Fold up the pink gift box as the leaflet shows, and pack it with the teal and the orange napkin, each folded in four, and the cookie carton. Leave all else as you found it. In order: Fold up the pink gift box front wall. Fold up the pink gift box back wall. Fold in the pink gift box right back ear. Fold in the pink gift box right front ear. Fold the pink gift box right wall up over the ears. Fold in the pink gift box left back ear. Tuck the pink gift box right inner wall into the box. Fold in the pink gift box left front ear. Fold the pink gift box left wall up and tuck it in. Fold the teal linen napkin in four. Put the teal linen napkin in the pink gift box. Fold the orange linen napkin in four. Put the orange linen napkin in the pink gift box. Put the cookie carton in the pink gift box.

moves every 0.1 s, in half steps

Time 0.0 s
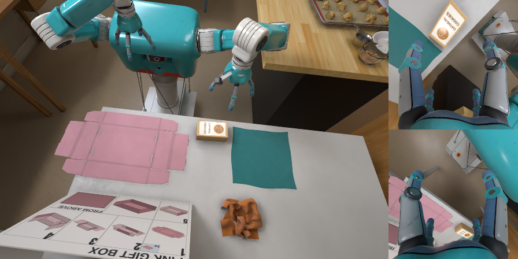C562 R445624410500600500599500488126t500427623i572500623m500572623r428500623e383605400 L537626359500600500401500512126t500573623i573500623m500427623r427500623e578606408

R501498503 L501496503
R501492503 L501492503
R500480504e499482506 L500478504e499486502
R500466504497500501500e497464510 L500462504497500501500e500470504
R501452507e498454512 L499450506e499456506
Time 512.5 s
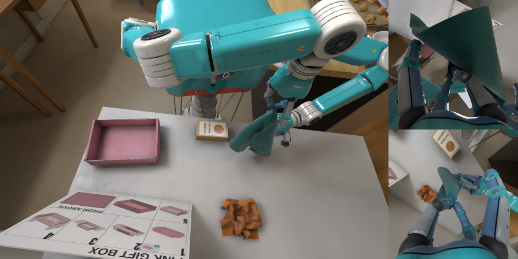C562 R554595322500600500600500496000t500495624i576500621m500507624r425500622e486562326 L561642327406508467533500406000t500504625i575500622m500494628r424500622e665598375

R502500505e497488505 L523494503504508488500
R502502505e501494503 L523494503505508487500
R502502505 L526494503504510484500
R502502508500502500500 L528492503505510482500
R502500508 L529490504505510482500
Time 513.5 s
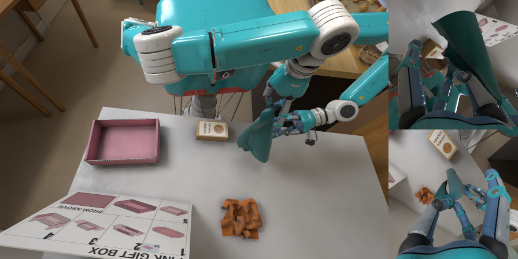C562 R555598325500600500600500494000t500495624i576500621m500507624r425500622e486561326 L576639329409540486515500401000t500504625i575500622m500493628r424500622e662574382

R504504509 L534484505503510477500e496474520
R503504511500502500500 L532482504502510476500e497476519
R501504510 L532480504503512474500e498480517
R501504510 L531478505503512474500e496482516
R504504509500502500500 L530478503503510474500e497486514
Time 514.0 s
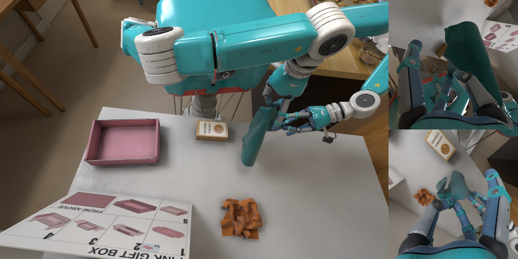C562 R556600327500600500600500493000t500495624i576500621m500507624r425500622e486562326 L585635330420560496505500400000t500504625i575500622m500493628r424500622e661568387

R503504511 L528476503501510473500e499488515
R503504511 L529474504501508473500e500490513
R501504510500502500500 L528474503500508475500e499492511
R504504509 L526474503498508474500e498492508
R504504509 L524472502498508474500e496494503
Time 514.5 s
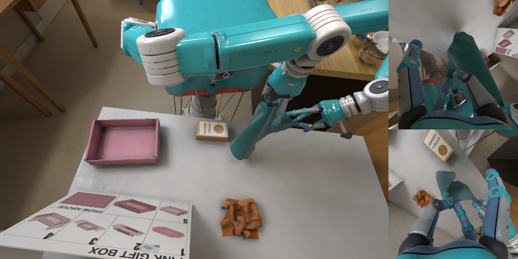C562 R557602330500600500600500491000t500495624i576500621m500507624r425500622e487563326 L594630330436577502497500400000t500504625i575500622m500493628r424500622e661566390

R501504510498502499500 L524470502500508475500e499496502
R501504510 L521472502500506475500e498496499
R501504510500502500500 L519472503498506474500
R503504511 L517470502497506476500
R503504511 L515470501497504476500
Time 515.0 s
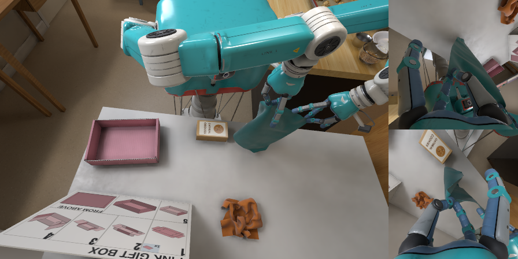C562 R558604332500600500599500489000t500495624i575500621m500507624r425500622e488563326 L599624331454589504492500400000t500504625i575500622m500493628r424500622e660564391

R504504509 L512472502497504476500
R502504508500502500500 L512472502499504477500
R502504508 L511470501498504478500
R502502508 L508472502497502480500
R502502508 L508472502497502480500
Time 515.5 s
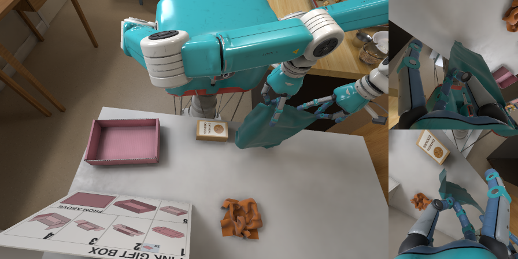C562 R559606334500600500599500488000t500495624i575500621m500507624r425500622e489564326 L603617331474597503489500401000t500504625i575500622m500493628r424500622e657559390

R502502508500502500500 L508474502499502481500
R502502508 L506476501499502481500
R501502507 L504476502498500483500
R501500507 L504478502497500485500
R502500505 L501478503499502486500
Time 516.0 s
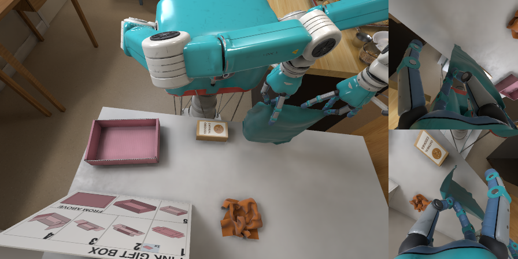C562 R559607335500600500599500488000t500495624i576500621m500507624r425500622e489564326 L605611331491600501488500401000t500504625i575500622m500493628r424500622e654555388

R502500505 L501480503499502488500
R502500505 L502482501499500488500
R502500505500502500500 L502488501498500492500
hold
R499496502 L499496502500500500500
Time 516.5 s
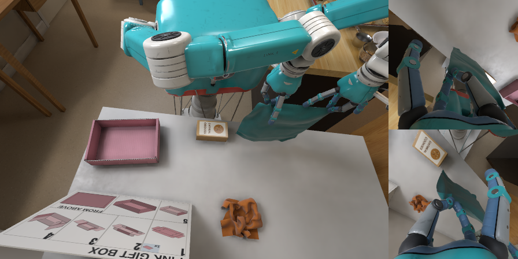C562 R560608336500600500599500487000t500495624i576500621m500507624r425500622e490564327 L606608331500600500487500401000t500504625i575500622m500493628r424500622e652552387

hold
hold
hold
L501498503
hold
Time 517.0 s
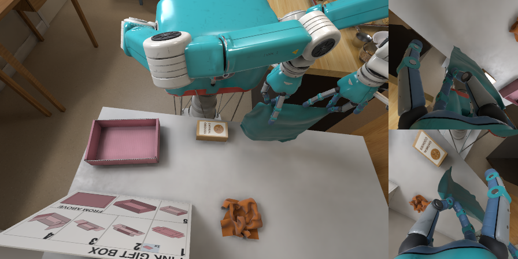C562 R560608336500600500599500487000t500495624i576500621m500507624r425500622e490564326 L606608331500600500487500401000t500504625i575500622m500493628r424500622e652552387

hold
hold
hold
hold
hold
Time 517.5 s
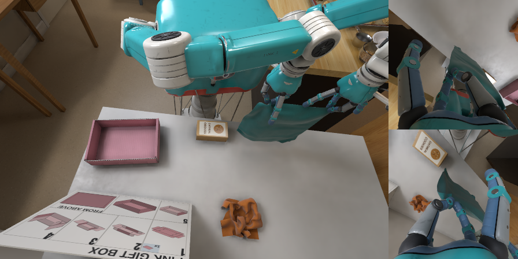C562 R560608336500600500599500487000t500495624i576500621m500507624r425500622e490564326 L606608331500600500487500401000t500504625i575500622m500493628r424500622e652552387

hold
hold
hold
hold
hold
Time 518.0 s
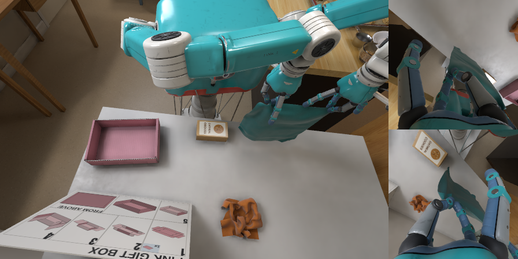C562 R560608336500600500599500487000t500495624i576500621m500507624r425500622e490564326 L606608331500600500487500401000t500504625i575500622m500493628r424500622e652552387

hold
hold
hold
hold
hold
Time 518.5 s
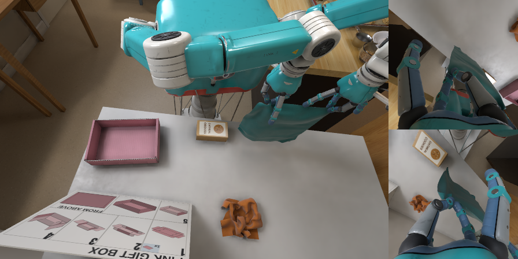C562 R560608336500600500599500487000t500495624i576500621m500507624r425500622e490564326 L606608331500600500487500401000t500504625i575500622m500493628r424500622e652552387

hold
hold
hold
R501500512 L499500511
R502502522 L499502520
R505504525 L498504524
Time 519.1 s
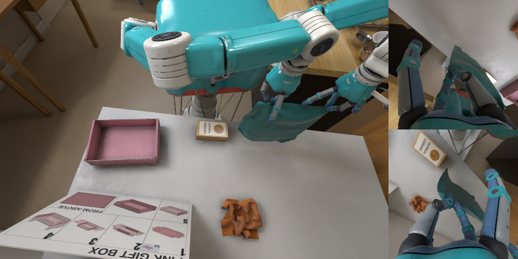C562 R560609338500600500599500487000t500495624i576500621m500507624r425500622e490564327 L606609332500600500487500401000t500504625i575500622m500493628r424500622e653553388

R504506522 L498506521e504502514
R504508518e503492506 L498508517e502500513
R501510514e501488507 L500508513
R501510507 L501510507
R499510502 L499510502
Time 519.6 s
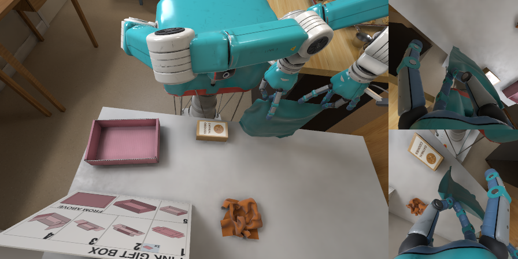C562 R561612342500600500599500487000t500495624i576500621m500507624r425500622e491563328 L606612337500600500487500401000t500504625i575500622m500493628r424500622e654554391

R498512495 L498510495
R498510492 L499510493
R499510490 L499510490
R498510487 L498510487
R499512486 L497510485
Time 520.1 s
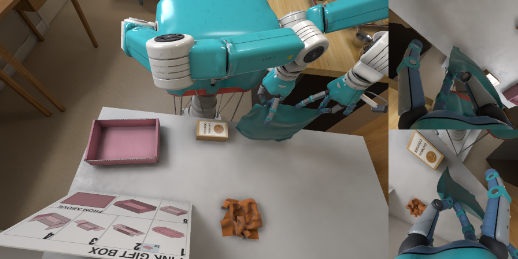C562 R560616340500600500599500487000t500495624i576500621m500507624r425500622e490565326 L605615334500600500487500401000t500504625i575500622m500493628r424500622e653554388

R498510483 L497510485
R498510483 L497510485
R497510485 L500512484
R497512485 L500512484
R497512485 L497512485
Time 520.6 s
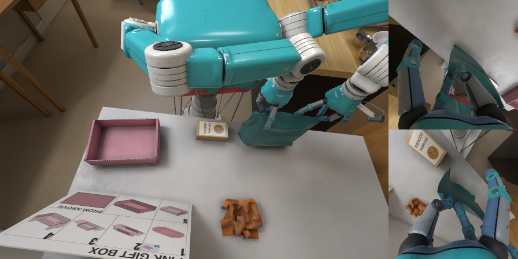C562 R560619336500600501599500487000t500495624i576500621m500507624r425500622e489568324 L605619330500600500487500401000t500504625i575500622m500493628r424500622e652553384

R497512485 L497512485
R497512485498500499500 L497512485
R498514483 L497512485
R498514483 L497514485
R497514485 L497514485
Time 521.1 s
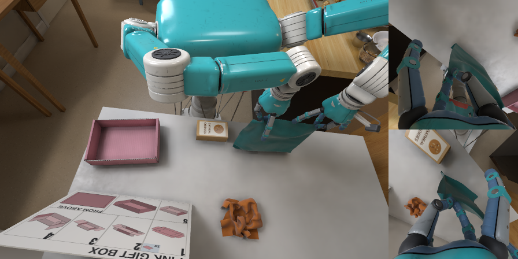C562 R559624330500600500599500487000t500495624i576500621m500507624r425500622e488571322 L604624325500600500487500401000t500504625i575500622m500493628r424500622e650554379

R497514485 L499514486
R497512485 L499512486
R499512486 L497514485
R497514485 L498514483
R497514485e499504497 L498512483
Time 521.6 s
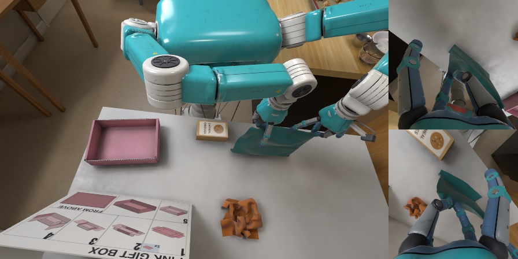C562 R559629326500600500599500487000t500495624i576500621m500507624r425500622e487574321 L603629320500600500487500401000t500504625i575500622m500493628r424500622e648555374

R498514483 L497512485
R499512486 L497514485e488498484
R497514485 L499514486
R497514485 L497512485
R497514485 L497514485
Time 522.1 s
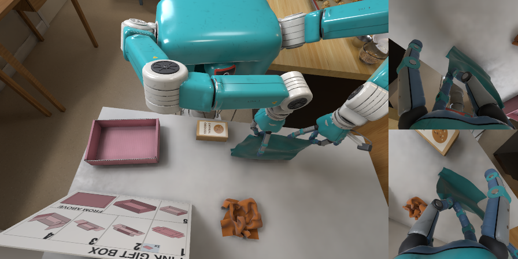C562 R558633321500600500599500487000t500495624i575500621m500507624r425500622e486577320 L603633315500600500487500401000t500504625i575500622m500493628r424500622e645555369

R497514485 L497514485
R498514483 L497512485
R497512485 L499512486
R499512486 L499514486
R497514485 L497514485
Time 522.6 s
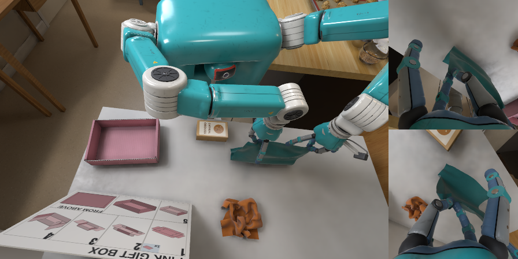C562 R557638317500600500599500487000t500495624i576500621m500507624r425500622e486580318 L602638311500600500487500401000t500504625i575500622m500493628r424500622e643557365

R497514485 L498512483
R497514485 L498512483
R499512486 L497514485
R499512486 L498512487
R499506490 L499506493
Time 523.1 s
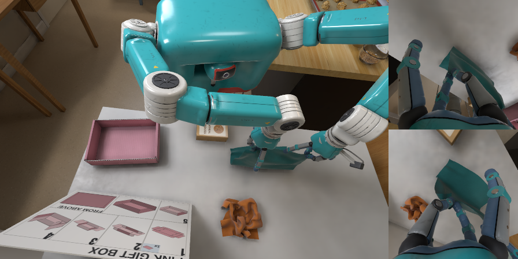C562 R557643312500600500599500487000t500495624i576500621m500507624r425500622e486583317 L602643306500600500487500401000t500504625i575500622m500493628r424500622e641559360

hold
hold
hold
hold
hold
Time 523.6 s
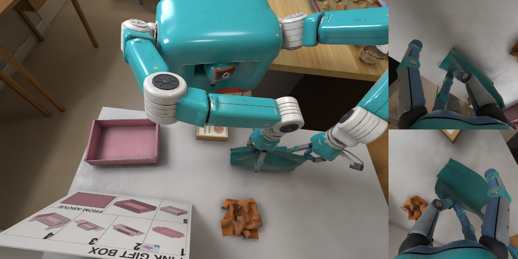C562 R557643311500600500599500487000t500495624i575500621m500507624r425500622e486584317 L602643306500600500487500401000t500504625i575500622m500493628r424500622e641560360

hold
hold
R499498502
hold
R498506492500498500500 L498504495
R498514478 L498512487500498500500
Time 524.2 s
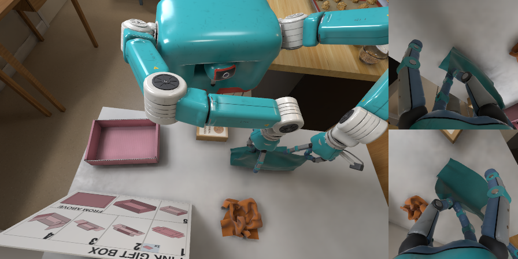C562 R557644311500600500599500487000t500495624i576500621m500507624r425500622e485584317 L602643305500600500487500401000t500504625i575500622m500493628r424500622e641560359

R498520470500498500500 L498516483
R496520469500496500500 L500514484500498500500
R495518475 L498512487500498500500
R497516480498496499500 L499510490
R499514486 L498510495500498500500
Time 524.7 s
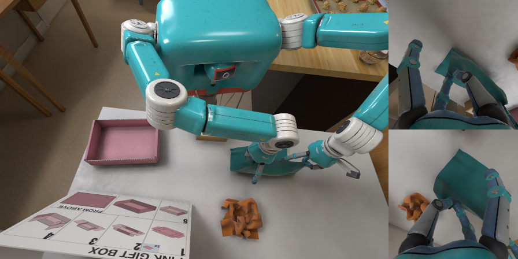C562 R556649303500600500600500490000t500495624i576500621m500507624r425500622e486589316 L601648301500600501489501401000t500504625i575500622m500493628r424500622e639563355

R499510493500498500500 L498506499
R498506499500496500500e503498499 L498504504498498499500
R498504504 L500504509
R500500509499498502500 L500502513500498500500
R501500512500496500500 L499502515
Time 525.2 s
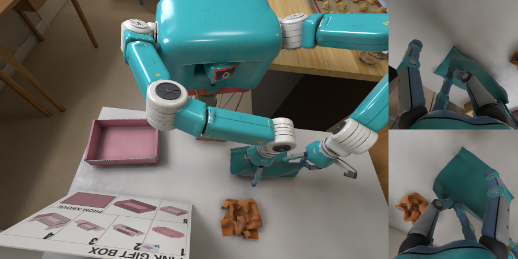C562 R556652302500600500600500493000t500495624i576500621m500507624r425500622e486589316 L601650302500600500490500400000t500504625i575500622m500493628r424500622e639563355

R500500516 L500502516500498500500
R499500518500498500500 L499502518500498500500
R500500521500496500500 L500502521500498500500
R501502523 L502504522500498500500
R501504523500498500500 L501506523500498500500
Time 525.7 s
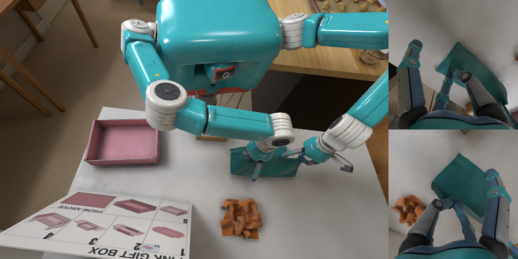C562 R556653307500600500600500496000t500495624i576500621m500507624r425500622e485589316 L601652307500600500492500400000t500504625i575500622m500493628r424500622e640562357

R501506523500498500500 L499508522500498500500
R502508526500496500500 L502510522499498502500e502496505
R502510526500496500500 L502512522500498500500e503496506
R503510524500496500500 L501512523500498500500e509506505
R503512524 L501514523500498500500e513510505
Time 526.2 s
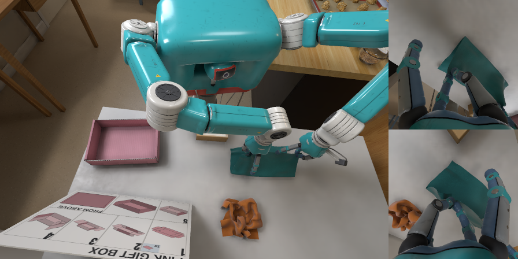C562 R557656313500600500600500499000t500495624i576500621m500507624r425500622e486590316 L601655312500600500494500400000t500504625i575500622m500493628r424500622e642562358

R503514524500498500500 L503516524500498500500e515514506
R501514523500496500500 L502516522500498500500e515514506
R499512518 L502510517500498500500
hold
hold
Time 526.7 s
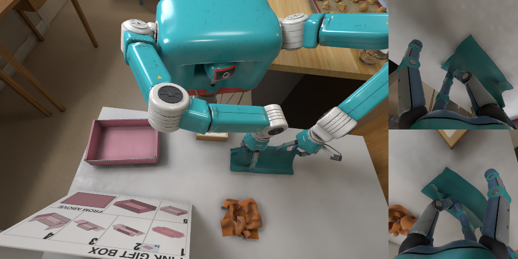C562 R557660318500600500600500501000t500495624i576500621m500507624r425500622e487592316 L602659317500600500496500400000t500504625i575500622m500493628r424500622e645565360

hold
R501496503
hold
hold
L499498502
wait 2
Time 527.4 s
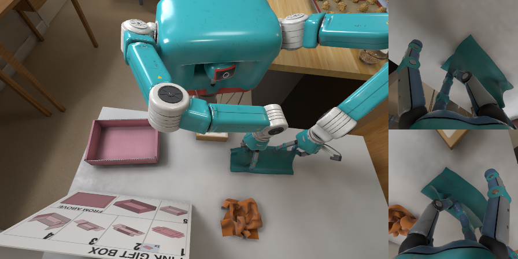C562 R557660318500600500600500501000t500495624i576500621m500507624r425500622e487592316 L602659317500600500496500400000t500504625i575500622m500493628r424500622e645565359

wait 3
R501504507 L500504509
R501512514500498500500 L500512516
R501516519 L502516517
R501516519500498500500 L502516517
R500516516500496500500 L502516517
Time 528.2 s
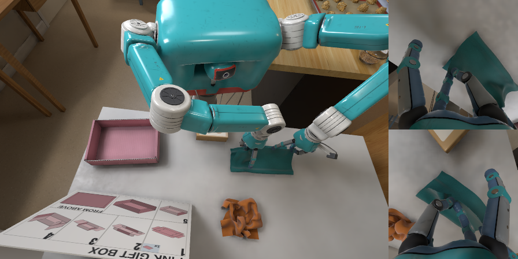C562 R557663321500600500600500502000t500495624i576500621m500507624r425500622e487594316 L602663320500600500496500400000t500504625i575500622m500493628r424500622e645566359

R501516514 L503516515500498500500e511516501
R502516513500498500500 L501516514e513520500
R502516513500498500500 L501516512e510518499
R501516512500496500500 L501516510498500499500e504512497
R500516509 L501518507e503514495
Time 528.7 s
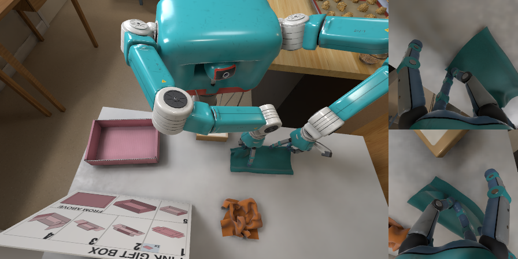C562 R558668324500600501600500505000t500495624i576500621m500507624r425500622e489597317 L602668323500600501497500400000t500504625i575500622m500493628r424500622e648570359

R501516507498498499500 L501518507e501512494
R502518505498498499500 L501518507500498500500e499508493
R499518506500496500500 L501518507
R500514504 L500516504
R500508504
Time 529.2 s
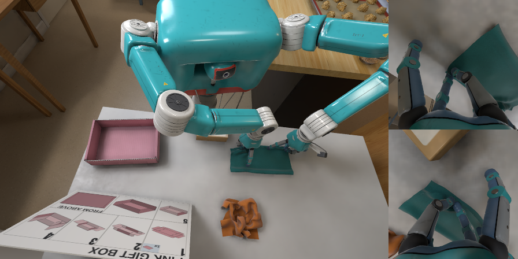C562 R558674325500600500600500508000t500495624i576500621m500507624r425500622e490600317 L603674324500600500498500400000t500504625i575500622m500493628r424500622e648573357

L499500502
L499496502
hold
hold
R501498507 L500496504
R501498512t500516490m500480486 L500496509i501500500m500529482
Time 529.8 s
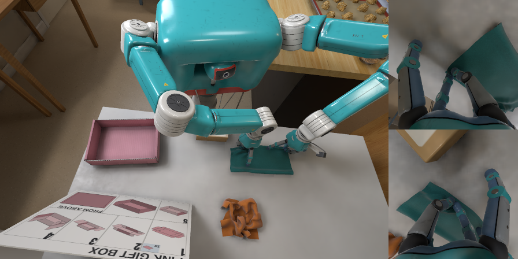C562 R558675326500600500600500508000t500495624i575500621m500507624r425500622e490600317 L603675325500600500497500400000t500504625i575500622m500493628r424500622e648573357

R500498509t500507494i505500498m500489491r495500497 L501496510t500490492i506500497m500520487r495500497
R496498503t500489499i513500493m500508498r488500494 L501496507t500507499i512500494m500502494r488500494
R495498502t500477500i517500490m500521500r485500491 L501496507t500510497i515500491m500486497r483500489
R493498501t500478500i514500491m500524501r487500491 L501498507t500515499i514500491m500486496r486500490
R493498501t500483500i510500492m500518502 L501498507t500514500i510500492m500485498r489500492
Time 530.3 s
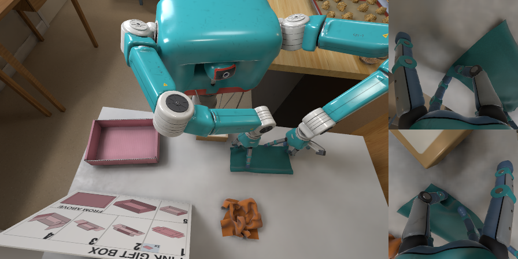C562 R557675327500600500600500508036t500475623i592500612m500525623r411500615e489600317 L603675327500600500497500400018t500515623i591500613m500484623r409500612e648573358

R493498501t500493500r495500496 L499498506t500508501i507500494m500493499
R495498502t500497500r495500496 L499496506t500502500
R495498502 L501496507i502500498
R495496502 L501496507
R493496501r497500497 L501496507e508506506
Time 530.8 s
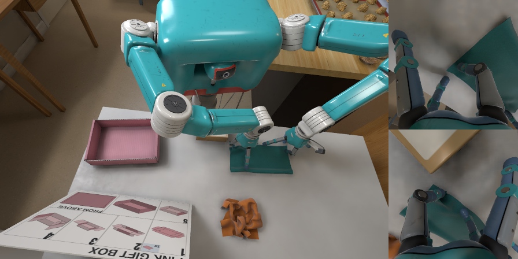C562 R555675327500600500600500508046t500470623i596500608m500530623r408500612e488600316 L603675328500600500497500400027t500520623i592500612m500480623r404500609e649573358

R493496501r497500497 L499496506i502500498e513510509
R493496501e498492499 L499496506e509512505
L501496507i504500496
R495496502 L501496507
R495498502 L500498509
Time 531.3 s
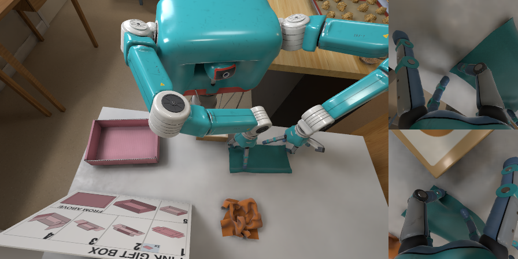C562 R554675327500600500600500508046t500470623i596500608m500530623r409500613e487599316 L603675329500600500497500400027t500520623i592500612m500480623r404500609e651575360

R493498501 L499498506
R493496501 L501496507
L501496507
R497492501 L500492504
R497488501 L499488502
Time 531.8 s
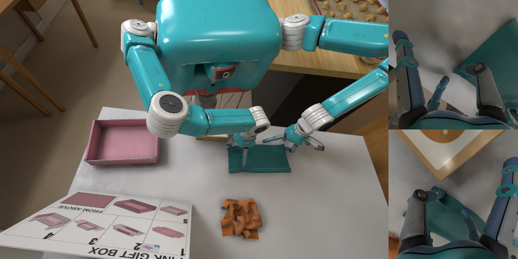C562 R552675327500600500600500508046t500470623i596500608m500530623r409500613e485599315 L603674331500600500497500400027t500520623i592500612m500480623r404500609e651575361

R500482500 L499480502
R501476503 L499474502
R499468502 L499468502
R499462502 L499462502
R499458502 L499458502
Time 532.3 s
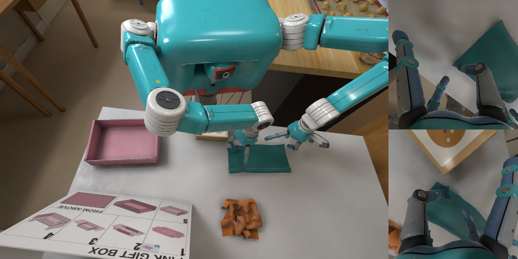C562 R552669327500600500600500508046t500470623i596500608m500530623r409500613e484595315 L603668331500600500497500400027t500520623i592500612m500480623r404500609e652572364

R499458502 L499460502
R500472500 L499472502
R502488501
hold
hold
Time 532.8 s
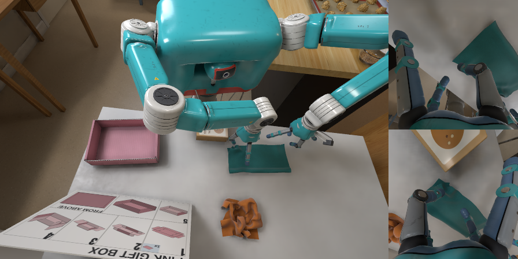C562 R553663327500600500600500508046t500470623i596500608m500530623r409500613e484592315 L603663331500600500497500400027t500520623i592500612m500480623r404500609e653570366

R509498496t500504500m500496500r495500496 L513488498500508500500t500505500m500495500
R517498489500502500500t500503499m500494498 L524480493500516500500
R521498486t500503500m500496500 L529476493500518500500
R521498486500502500500t500504499m500494498 L527476492500518500500
R522498489t500508497i498500502m500488496r501500501 L527476492500518500500
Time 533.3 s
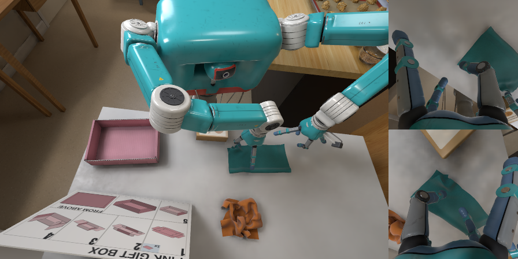C562 R557664323500600500600500506035t500475622i596500608m500524622r404500609e487594316 L609658328500600500483500401036t500524623i592500612m500475623r404500609e656569371

R523498487500502500500t500501500i501500500m500498500r499500499 L527476492500518500500
R523498487t500498502m500504502 L527476492500518500500
R521498486498502499500t500496502 L525478491500520500500
R520498488498502499500 L525478488500522500500
R521496486 L523476487500522500500
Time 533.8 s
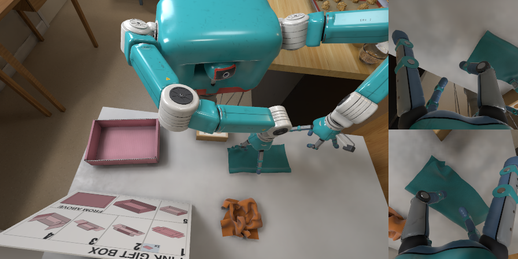C562 R563664319500600500600500505037t500475623i597500608m500525623r405500609e492596319 L616653325500600500465500406036t500524623i592500612m500475623r404500609e658569377

R523496487500502500500 L521476486500522500500
R520498488 L521478486500522500500e499494506
R513498493500502500500 L522478485500524500500
L521480486500522500500
L514486491500514500500
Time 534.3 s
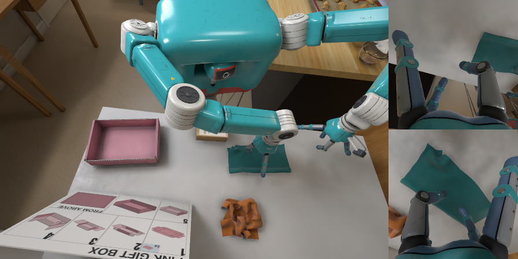C562 R567664317500600501600500503037t500475623i597500608m500525623r405500609e496597321 L622648321500600500447500415036t500524623i592500612m500475623r404500609e659569379

hold
L499496502
hold
B500500501
B500500510
B500500523
